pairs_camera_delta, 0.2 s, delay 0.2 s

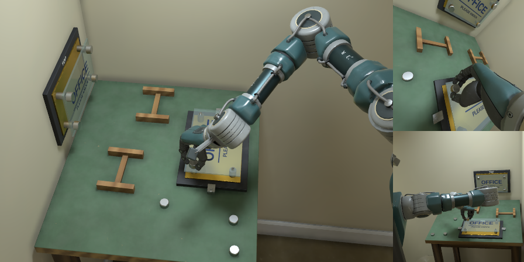R -8 80 1306, -1 69 73, -68 -54 50, 20, tips 18 26 124, 26 62 127, 7 61 126, -10 43 56, -22 42 51. Base. Camera 1919, 1 -68 -73

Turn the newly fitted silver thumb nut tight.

position x=+2 y=+1 z=+1 rotation rx=+0.6 ry=-31.1 rz=-33.6 grip=+10 thumb thumb_x=-1 thumb_y=-3 thumb_z=+0 index index_x=-1 index_y=+8 index_z=-2 middle middle_x=+0 middle_y=+6 middle_z=-1 ring ring_x=+0 ring_y=-1 ring_z=+2 little little_x=+1 little_y=-1 little_z=+1 | base forward=+0 left=+0 turn_left=+0.0
